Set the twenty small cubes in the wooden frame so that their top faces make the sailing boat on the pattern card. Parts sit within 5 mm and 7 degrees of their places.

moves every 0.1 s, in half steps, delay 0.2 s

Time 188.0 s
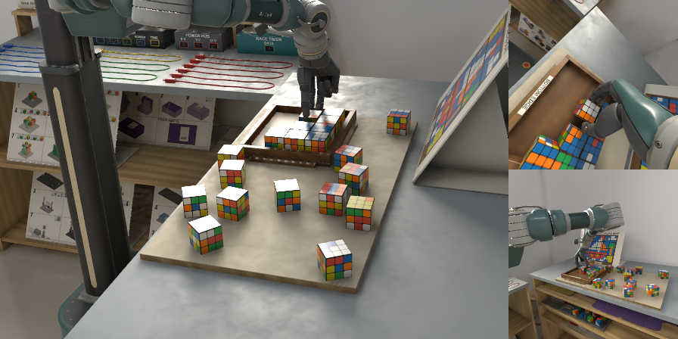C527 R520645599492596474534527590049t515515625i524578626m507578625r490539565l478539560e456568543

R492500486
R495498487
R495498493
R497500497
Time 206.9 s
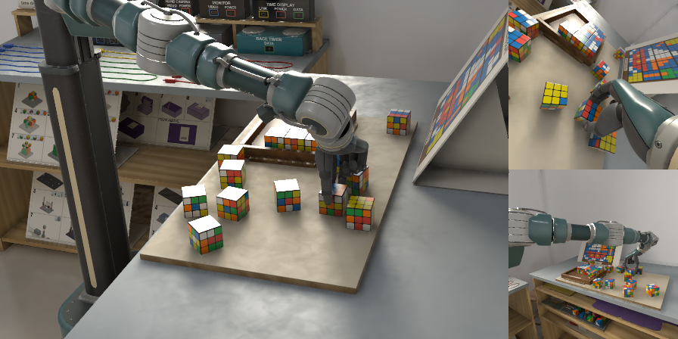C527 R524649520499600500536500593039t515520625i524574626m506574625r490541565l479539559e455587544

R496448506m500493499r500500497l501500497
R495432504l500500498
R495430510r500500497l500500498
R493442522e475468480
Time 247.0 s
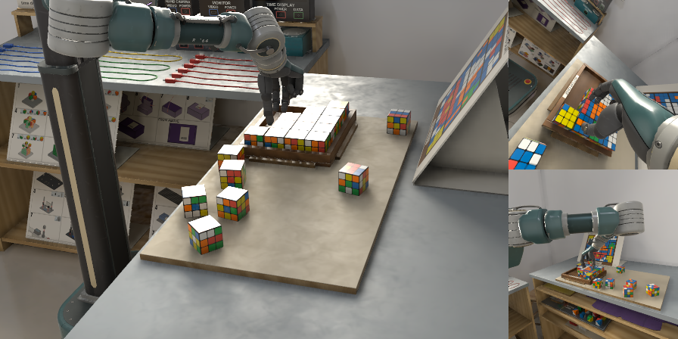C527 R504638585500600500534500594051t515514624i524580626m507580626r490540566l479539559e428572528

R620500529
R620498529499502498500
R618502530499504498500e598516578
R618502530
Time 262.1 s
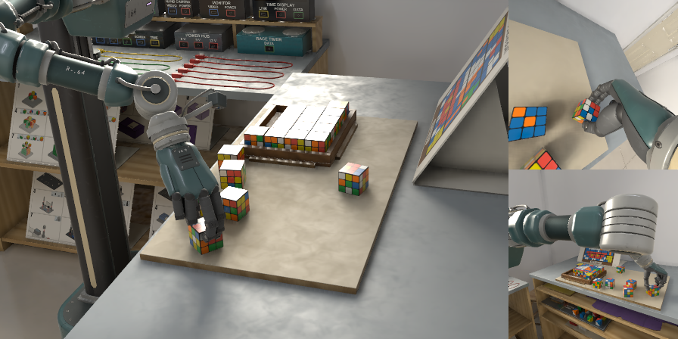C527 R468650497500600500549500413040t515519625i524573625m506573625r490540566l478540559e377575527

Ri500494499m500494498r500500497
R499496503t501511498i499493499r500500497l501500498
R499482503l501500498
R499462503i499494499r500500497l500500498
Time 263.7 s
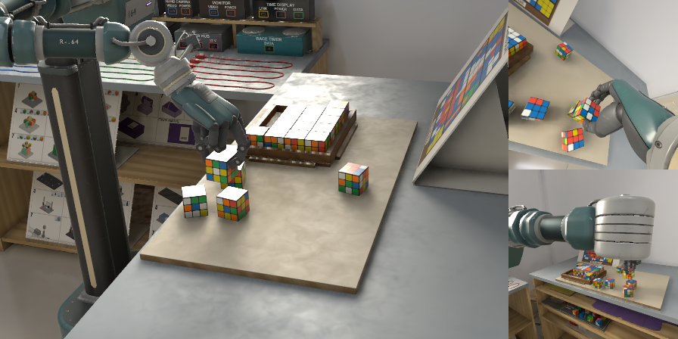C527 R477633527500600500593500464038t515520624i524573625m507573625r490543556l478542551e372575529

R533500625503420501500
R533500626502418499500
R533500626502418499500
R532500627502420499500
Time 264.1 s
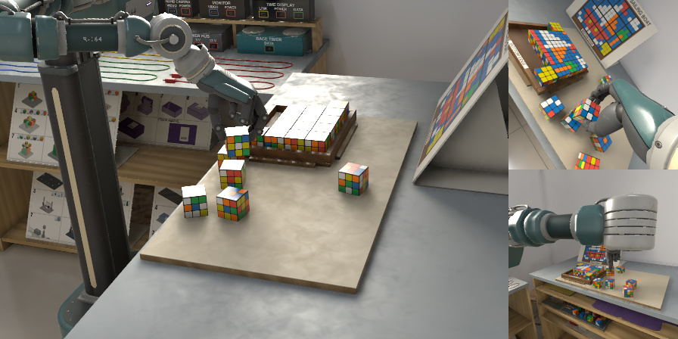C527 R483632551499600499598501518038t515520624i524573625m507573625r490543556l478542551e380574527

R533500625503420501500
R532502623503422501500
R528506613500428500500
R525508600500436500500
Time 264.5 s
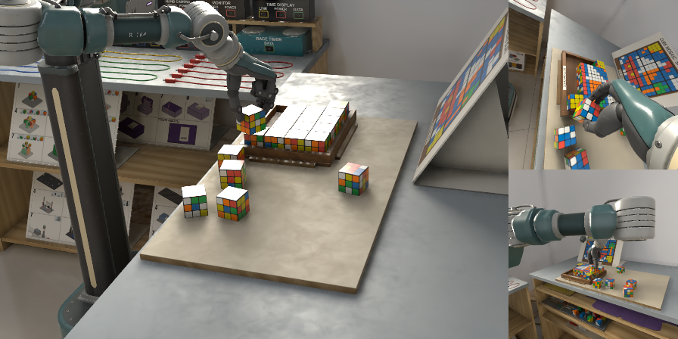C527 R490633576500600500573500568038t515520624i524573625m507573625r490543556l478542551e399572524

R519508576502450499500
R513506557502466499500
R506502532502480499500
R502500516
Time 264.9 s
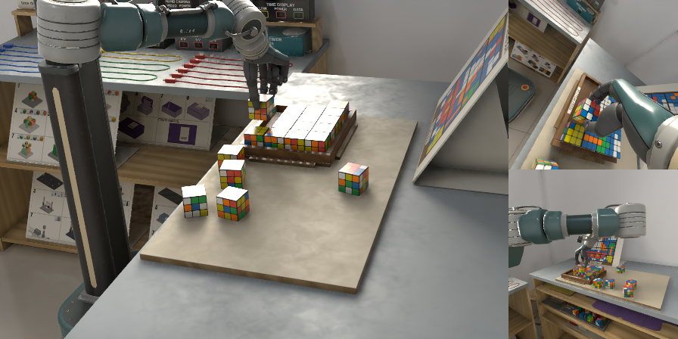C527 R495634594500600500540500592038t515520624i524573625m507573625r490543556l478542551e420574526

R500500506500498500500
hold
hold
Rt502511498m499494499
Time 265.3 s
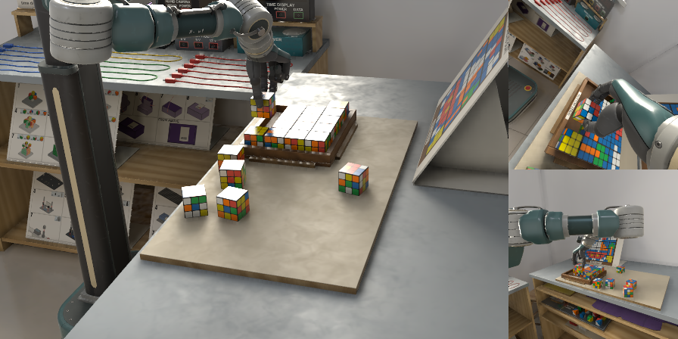C527 R496635597500600500534500594038t515520624i524573625m507573625r490543556l478542551e425574527

hold
hold
R501506502
R505514502503502501500
R503522503
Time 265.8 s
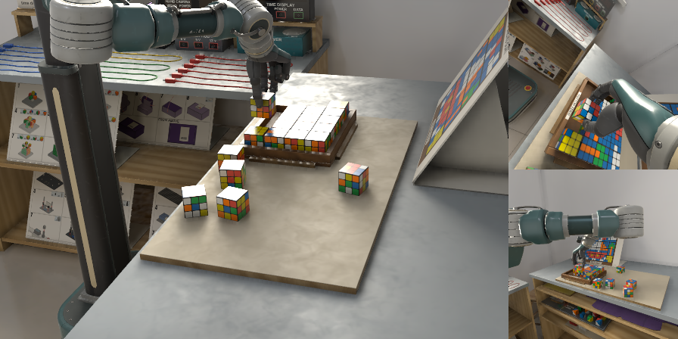C527 R496635597500600500534500594038t516520624i524573625m506573625r490543556l478542551e425574527

R501526504
R501524502
R504520500
R504514500
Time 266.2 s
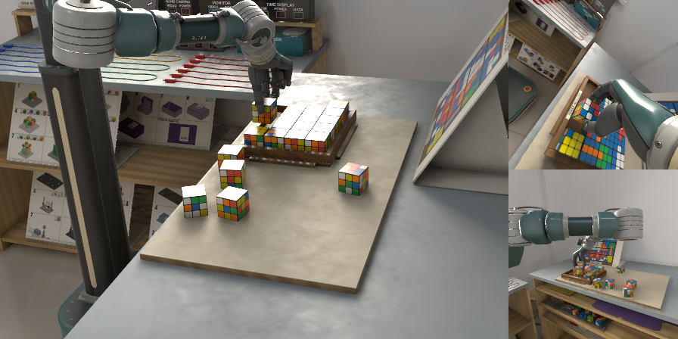C527 R496639597499600501535499594038t516520624i524573625m506573625r490543556l478542551e426577527

R501512502t500512498
R499518503
R499526503
R499526503
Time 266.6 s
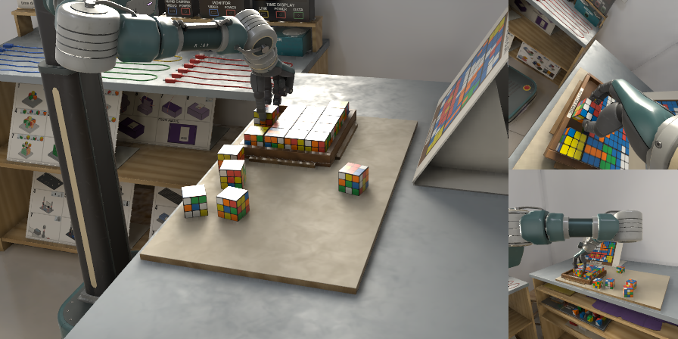C527 R497642597499600501535499594038t515520624i524573625m506573625r490543556l478542551e427579528

R499520503t500509499i499495499m500496499
R499510503t500503500i500498500m500499500
Rt500499500i500501500m500501500
Rt500499500i500502500
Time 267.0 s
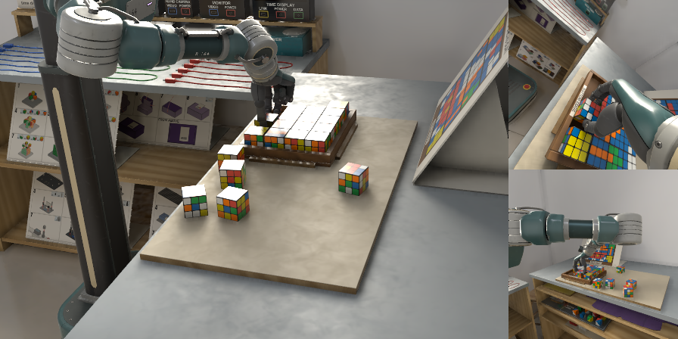C527 R497647597499600501535499594038t515520624i524573625m506573625r490543556l478542551e427580528

Rt500498500i500502500m500502500
Rt500498500i500503500m500503500
Rt500496500i500504500m500504500
Rt500497500r500498502l500499501
Rr500499504l501497503
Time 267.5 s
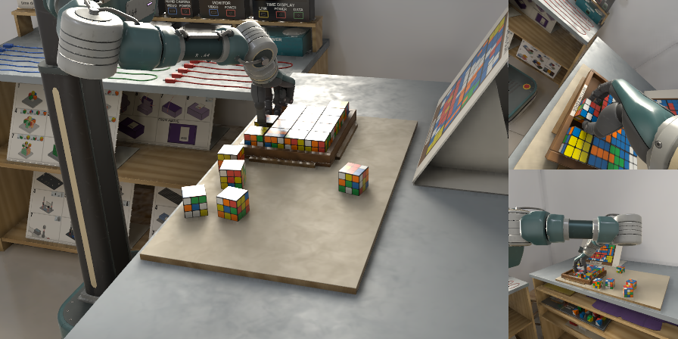C527 R497647597499600501535499594044t515517625i524576626m506576626r490543556l478542551e427581528

Rt500499500r500499503l501497503
R499498503496500501500
R500494506483500506500r500500502l500500502
R502490510469500510500e549462516
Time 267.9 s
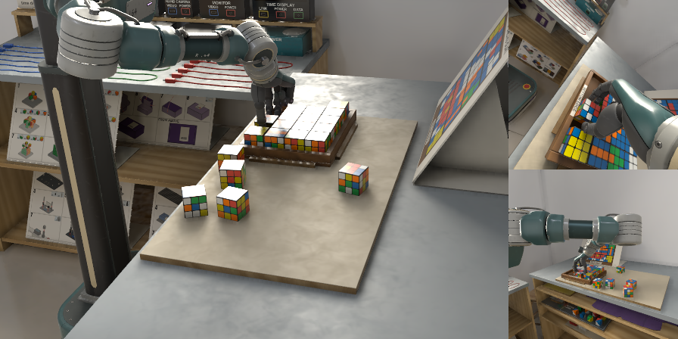C527 R497647597499600501535499594048t515516625i524578625m506578626r490542559l479539554e427581528

R502488510464500512500r500500502
R500488506466500511500r500500502l501500502
R497492497478500509500
R494494490r500500502
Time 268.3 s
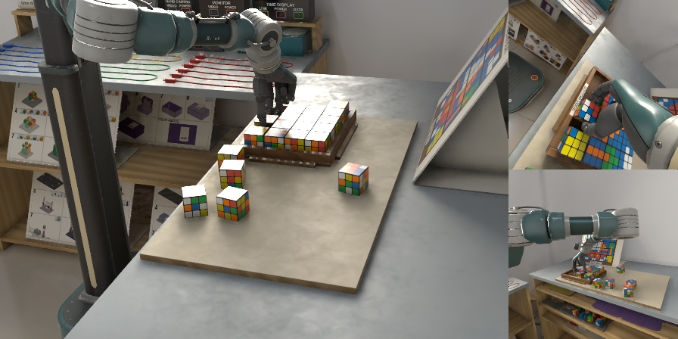C527 R497646597493598482535520592049t515515625i524579625m506578626r490542561l478539556e437573532

R491498482r500500502l500500502
R491498482
R494500485r500500502
R496500489r500499501l500500501
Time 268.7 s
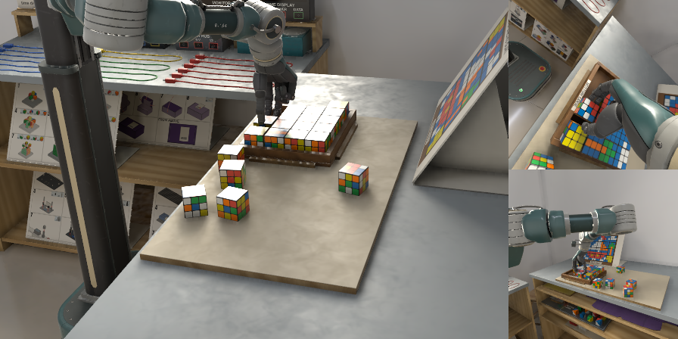C527 R496645594490596475534527590049t515515625i524579625m506579626r490542564l479539558e436572531

R495500493
R497500497r500499501
hold
hold
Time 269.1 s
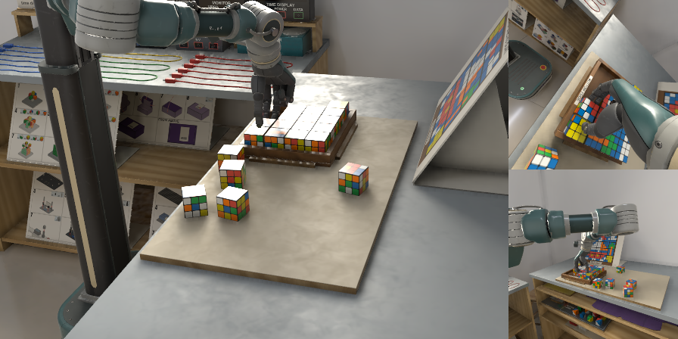C527 R495645592490596475534527590049t515515625i524579625m506579626r490541565l479539559e435572530

hold
R498486501513500495500
R497472499528500489500t500499500i500501500m500501500
R491464486535498486500
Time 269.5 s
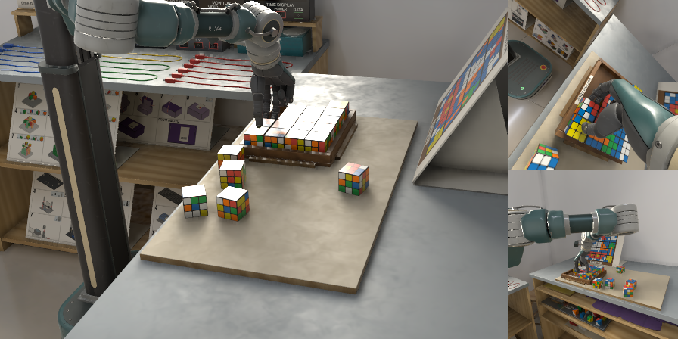C527 R495645591490597476534526590049t515515625i524579625m506579626r490541566l479539559e435573530

R484470474534496487500
R475482452522490491500
R465492432509486496500e435500486
R456498414502482499500
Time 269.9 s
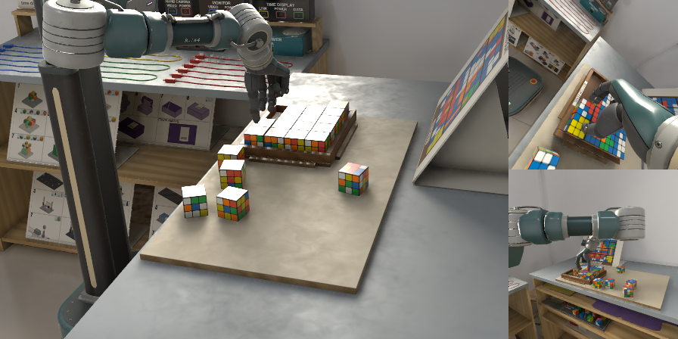C527 R494639588499600498533502594051t515514625i524580625m506580626r490541566l479539559e422576526

R449498402498478501500
R445500395499476503500
R445500395499476503500
R445500397499476503500e457496499
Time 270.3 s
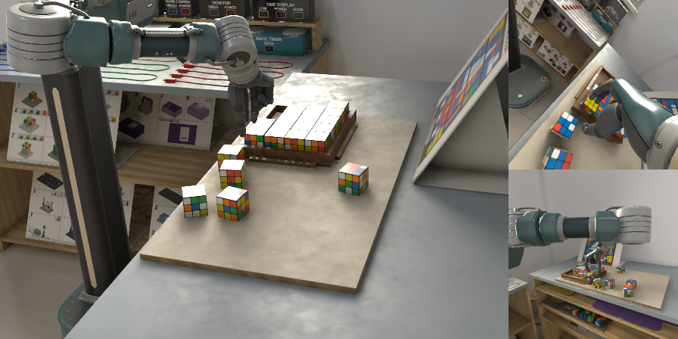C527 R485638570501600500520500598051t515514625i524580625m506580626r490541566l479539559e409576524

R447500396498476501500e464496501
R447502396498476501500e470496501
R445504397499478503500e479502502
R451506405499480503500e487500501
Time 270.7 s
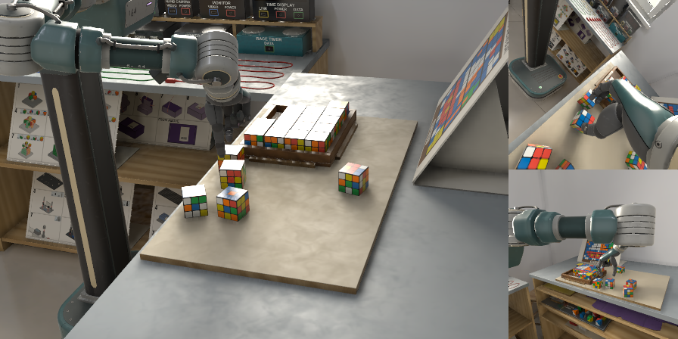C527 R474638549501600500504500600051t515514625i524580625m506580626r490541566l479539559e399576524

R456510418499482503500e494500500
R468510437498484501500
R477506455498488501500
R486502475
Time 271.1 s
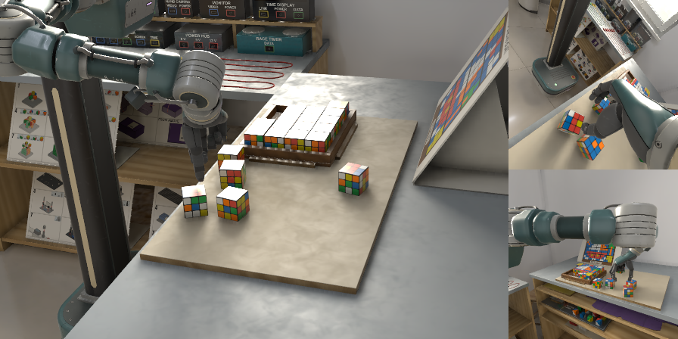C527 R465640531501600501490499600051t515514625i524580625m506580626r490541566l479539559e395576524

R492500490
hold
hold
hold
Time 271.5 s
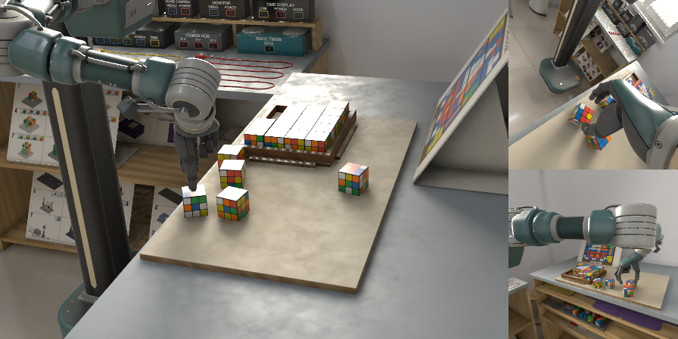C527 R462641525501600500487500599051t515514625i524580625m506580626r490541566l479539559e394576524

R498514501498498501500
R497528499498496501500
R498536501
R499532503
R499526503500500500500
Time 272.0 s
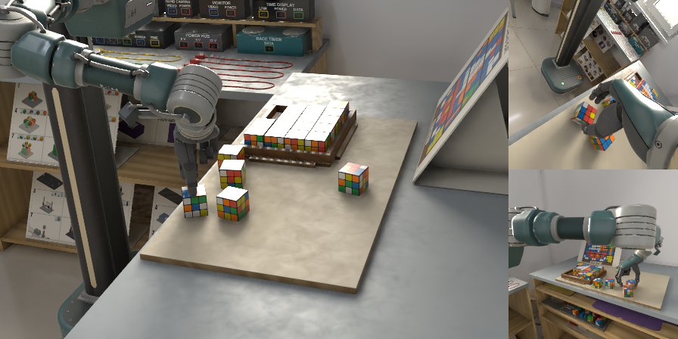C527 R462644525500600500485500599051t515514625i524580625m506580626r490541566l479539559e395577524

R499516503t500503500i500497500m500497500
R499508503t500505500i500495500m500495500
Rt500505500i500495500m500495500
Rt500505500i500495500m500494500
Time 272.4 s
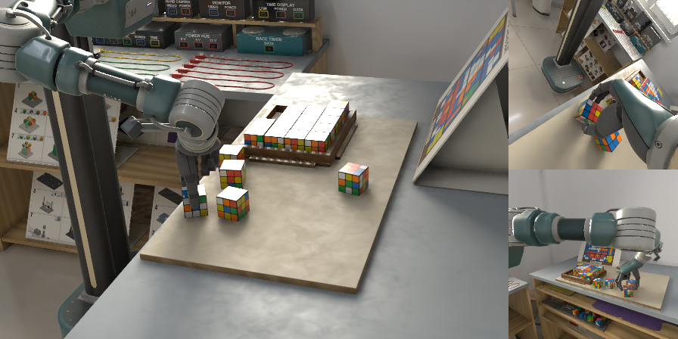C527 R462649525500600500485500599046t515516625i524577625m506577626r490541566l479539559e397578524

Rt500505500i500495500
Rt500504499i500498499m500498499
Rt501508498i499497499m500497498r500500498l500501498
R499500503t501512497i499496499m500496498r500500497l501500497
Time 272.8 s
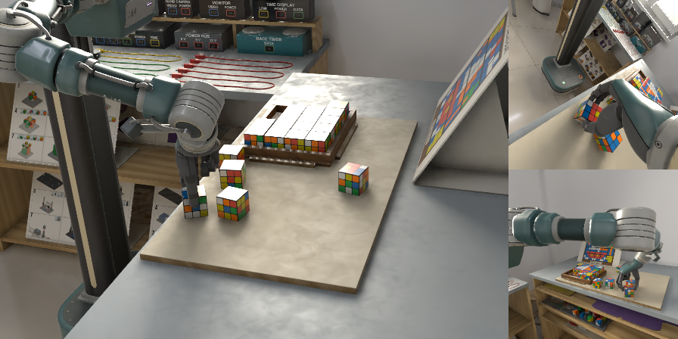C527 R462649525500600500485500599039t515519625i524573626m506573626r490541566l479539559e397578524

R499490503t501511498m500495499l501501497
R499472503i500494499m500494499r500500497l501501497
R501450502r500500497
R501432504l500500498
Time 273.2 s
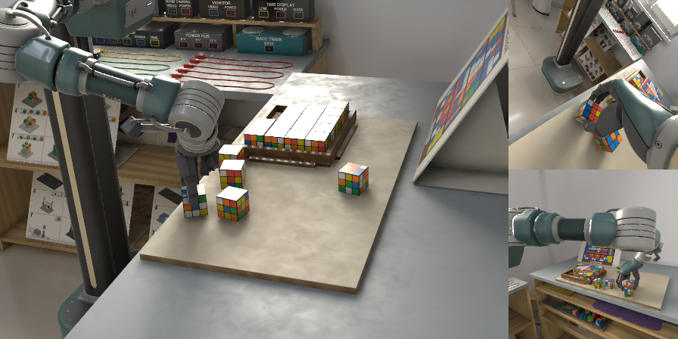C527 R462648525500600500485500599038t515521624i524574625m506574625r491541563l479539556e397578524

R504430509500502500500r499500497l500500498
R507440519
R515460539500506500500t500511498r500501497l500501498
R527480565500512500500e506492498
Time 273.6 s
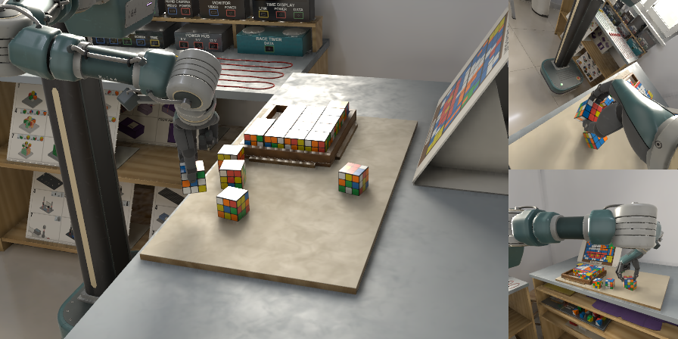C527 R462636526500600500485500599038t515521624i524573625m506573625r490540559l479540554e394576524

R538494588500516500500e510494498
R546500604500518500500r499501499l500501499e518496497
R549500612500518500500
R551498616501520497500
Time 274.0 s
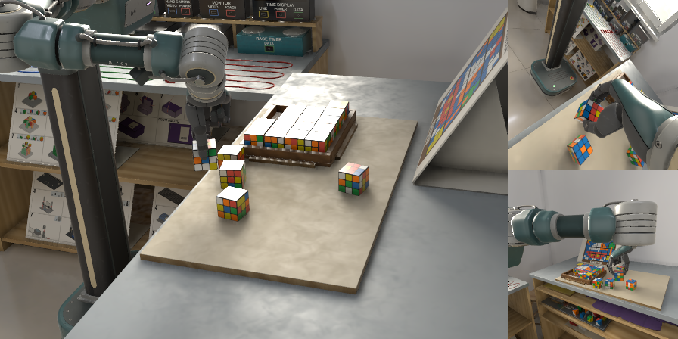C527 R469632539500600500493500600038t515521624i524573625m506573625r490541557l479541552e395574524

R549500616501520497500r500501499
R549500618501520497500
R551498617500520500500e556496500
R551498617500520500500e564494505
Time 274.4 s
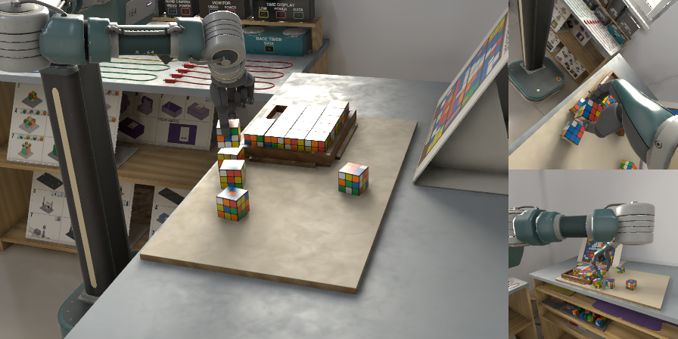C527 R480633565500600500509500600038t515521624i524573625m506573625r490543556l478542551e404575524

R551500617501520497500e569494508
R551502616501520497500
R548504610501520497500
R545506601501518497500
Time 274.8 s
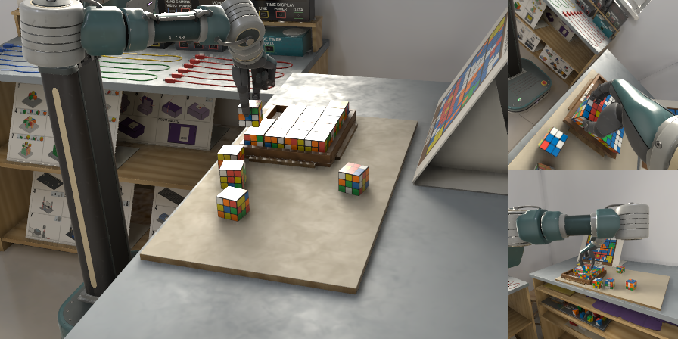C527 R489633585499600500521500598038t515521624i524573625m506573625r490543556l478542551e414574525

R534508583501514497500
R526508563499510498500e549496516
R516504541499508498500e533492513
R509502522
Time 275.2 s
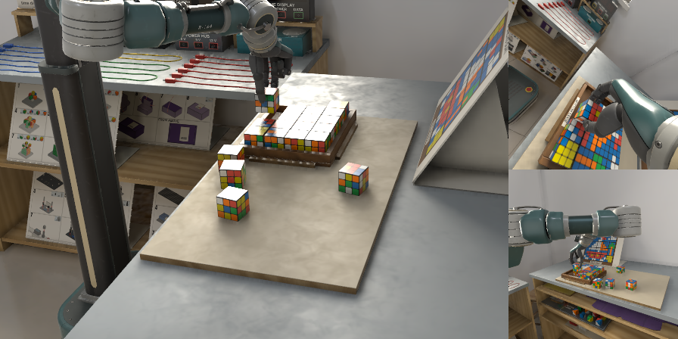C527 R497634603500600500531500595038t515521624i524573625m506573625r490543556l478542551e429574528

hold
R500500504
hold
Rt502511498
hold
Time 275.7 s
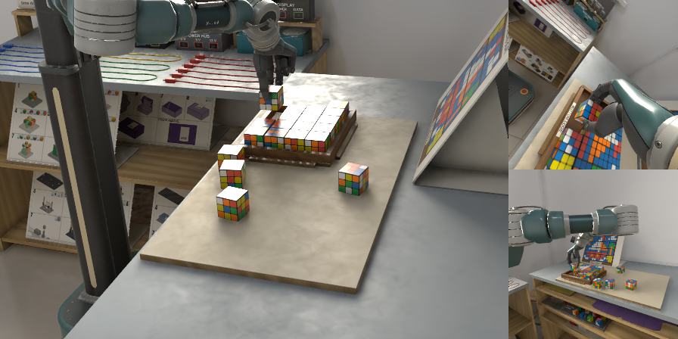C527 R499635607500600500534500594038t515521624i524573625m506573625r490543556l478542551e434573530

hold
R500506504502500499500
R498514505
R498524505
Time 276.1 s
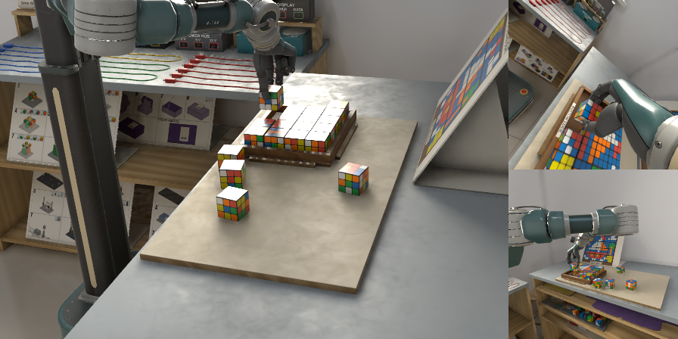C527 R499635607500600500534500594038t516521624i524573625m506573625r490543556l478542551e434573530

R497526503
R501526502
R504520500
R504514500
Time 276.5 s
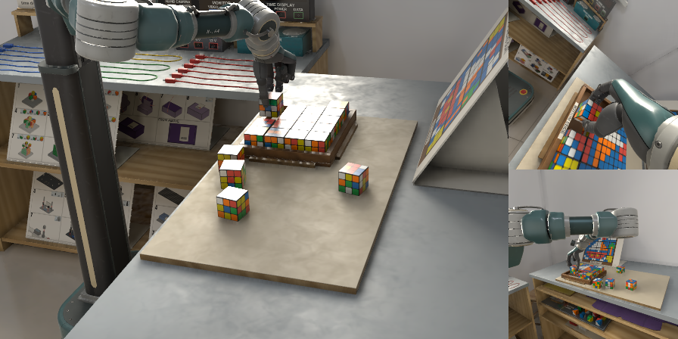C527 R499640607500600501534499594038t516521624i524573625m506573625r490543556l478542551e434576530

R501512502
R499518503t500511498
R500526504
R499526503
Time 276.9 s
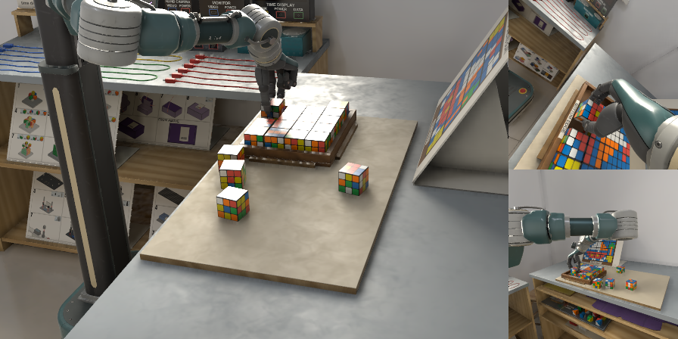C527 R500643607500600501534499594038t516521624i524573625m506573625r490543556l478542551e435577531

R499520503t500508499i499496500m500496499
R499510503t500503500i500499500m500499500
Rt500499500i500501500m500501500
Rt500499500
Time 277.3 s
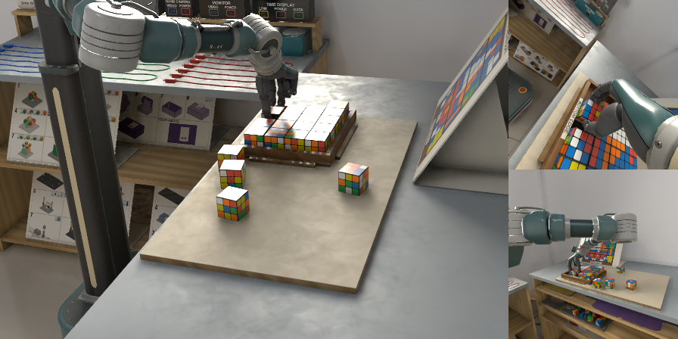C527 R500647607500600501534499594038t515520624i524573625m506573625r490543556l478542551e435580531

Rt500498500i500502500m500502500
Rt500498500i500503500m500503500
Rt500497500i500503500m500503500
Rm500503500r500499502l500499501
Rr500499504l500498504
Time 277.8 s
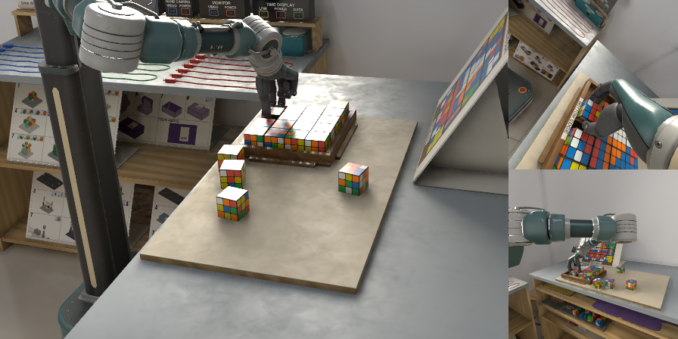C527 R500648607500600501534499594044t515517624i524576625m506576626r490543556l478542551e436580531

Rl500499503
R499498503498500501500r500499506l501499505
R500494504485500506500r500499505l501499504e525474510
R501488508470500511500r500499505l501499504
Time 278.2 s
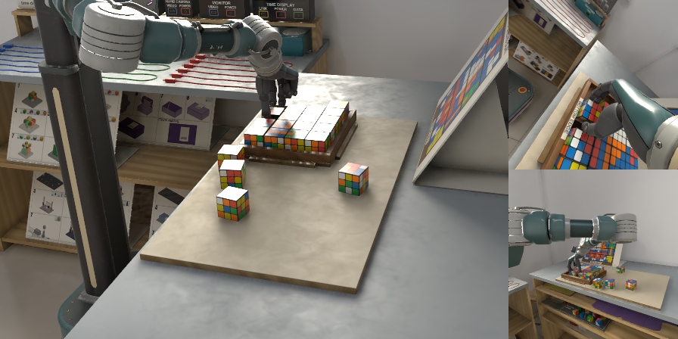C527 R500648607500600500534500594048t515516624i524578625m507579626r490541561l478540555e436580531

R502484512462500512500r500500502
R502488510466500511500r500500502
R497492499479500508500r500500501l500500501
R495496487491500504500
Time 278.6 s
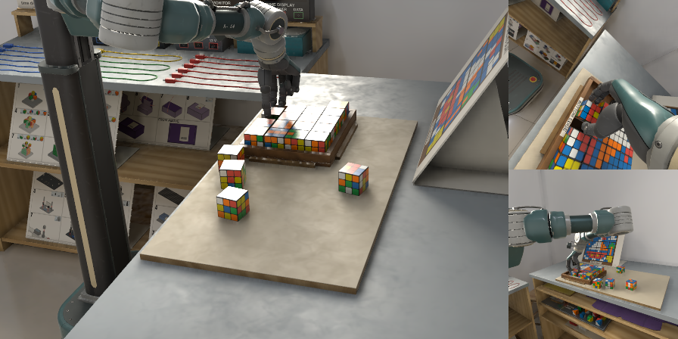C527 R500645608492597479533522592048t515516624i524578625m507579626r490541565l479539559e446571536

R491498482
R491500482
R492500486
R493500488
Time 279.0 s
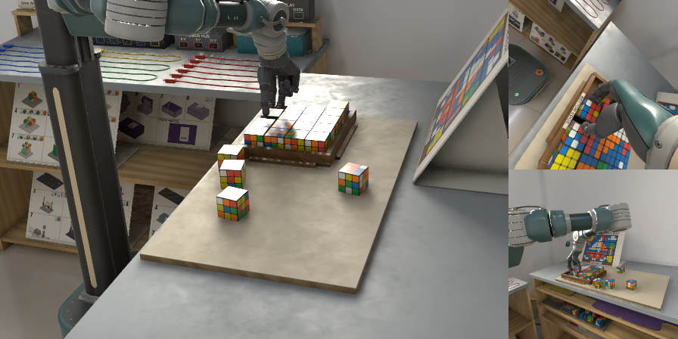C527 R499645604491596475533527591048t515516624i524578625m507579626r490540566l479539560e445570536

R495498493
R497498497
hold
R498500501
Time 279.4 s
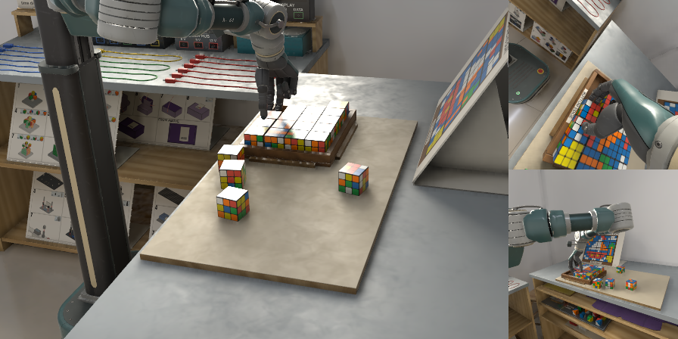C527 R498645602491596475533526591048t515516624i524578625m507579626r490540566l479539560e443571535

Ri499500500
hold
hold
R499486503515500494500
R499472498528502489500t500498500i500502500m500501500
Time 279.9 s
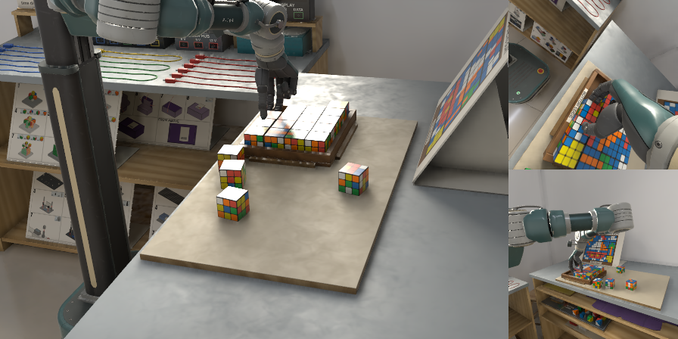C527 R498645602491596475533526591048t515516624i523578625m507579626r490540566l479539560e443571535

R494466485535508486500e424518465
R490470469533518485500i500501500e412514465
R484482442520536490500e400506468
R479492416507552495500e393500472
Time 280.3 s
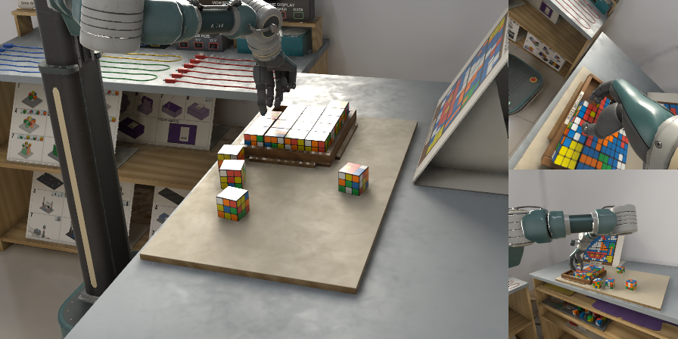C527 R498640600497600493537507593051t515514624i523580625m507580626r490540566l479539560e430573528

R474498394500566500500e382498477
R471500380500576500500e377498487
R468500373500580500500
R468498373498580501500
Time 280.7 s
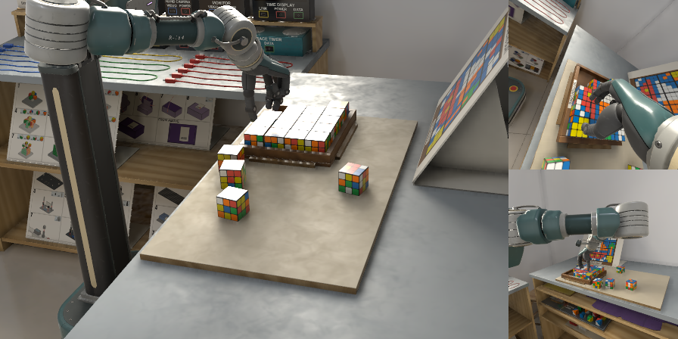C527 R494638586500600500564500577051t515514624i523580625m507580626r490540566l479539560e413573525

R468500373498580501500
R470500372498580501500
R470500372498580501500
R471500374497580499500
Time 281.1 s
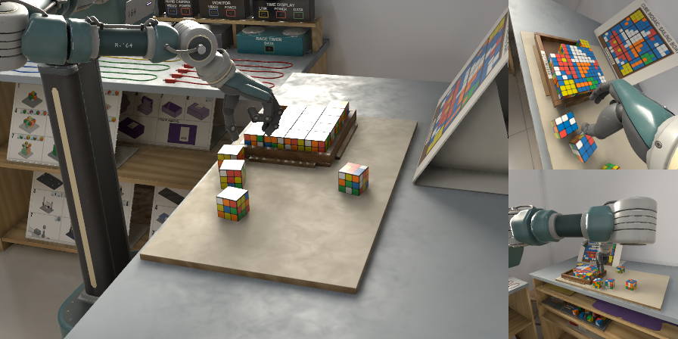C527 R488638560500600501595500531051t515514624i523580625m507580626r490540566l479539560e390574525

R473504386497574499500
R475510400498564501500
R481508424498548501500
R487506445498534501500
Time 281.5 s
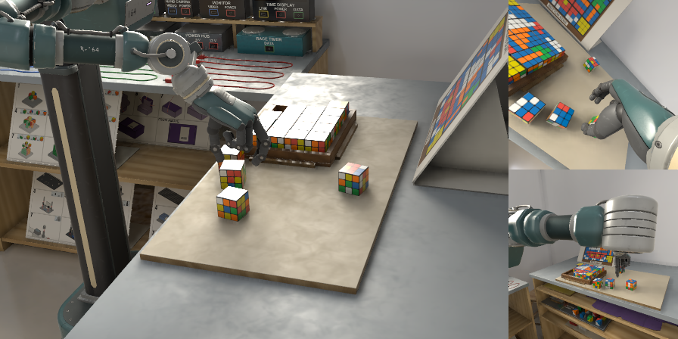C527 R482639534501600501597500477051t515514624i523580625m507580626r490540566l479539560e378575527

R493502471498520501500
R498502488498510501500
R499500498
hold
